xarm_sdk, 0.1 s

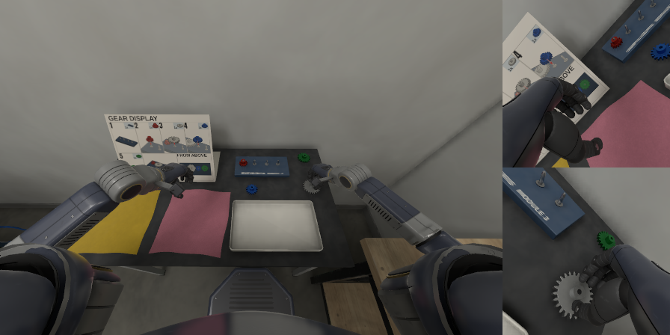R 499 -273 41, 0 0 -100, 98 21 0, 28, tips 15 24 124, 21 67 126, 4 68 125, -12 68 122, -28 73 109. L 402 230 165, 0 0 -100, -97 25 0, 46, tips 15 -16 124, 21 -77 125, 4 -77 125, -12 -78 122, -28 -80 109. Base. Head 0 53. Camera 107 0 668, 61 0 -80, 0 -100 0
right.set_servo_cartesian([499.2, -273.4, 41.2, -180.0, 0.2, 102.0])
right.set_gripper_position(250)
right.move_thumb(15.2, 24.2, 124.4)
right.move_index(21.3, 66.5, 125.9)
right.move_middle(3.6, 68.2, 125.3)
right.move_ring(-12.4, 68.5, 121.9)
right.move_little(-27.7, 72.7, 109.4)
left.set_servo_cartesian([402.1, 229.7, 164.8, 179.9, 0.1, -104.4])
left.set_gripper_position(405)
left.move_thumb(15.1, -16.4, 124.1)
left.move_index(20.9, -77.0, 125.1)
left.move_middle(4.2, -77.4, 125.0)
left.move_ring(-12.4, -78.0, 121.6)
left.move_little(-27.6, -80.3, 109.5)
base.move(0.0, 0.0, 0.0)
head.move(0.1, 52.6)

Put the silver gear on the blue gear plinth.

right.set_servo_cartesian([500.3, -273.3, 29.6, -179.9, 0.2, 102.0])
right.set_gripper_position(171)
right.move_thumb(15.2, 28.2, 124.4)
right.move_index(21.3, 59.6, 125.9)
right.move_middle(3.6, 63.2, 125.3)
right.move_ring(-12.4, 62.5, 121.9)
right.move_little(-27.7, 67.7, 109.4)
left.set_servo_cartesian([402.8, 229.7, 164.5, 179.9, 0.2, -104.4])
left.set_gripper_position(406)
left.move_thumb(15.3, -16.1, 124.1)
left.move_index(20.9, -77.2, 125.1)
left.move_middle(4.2, -77.4, 124.9)
left.move_ring(-12.5, -77.8, 121.6)
left.move_little(-27.5, -79.7, 109.5)
base.move(0.1, 0.0, 0.0)
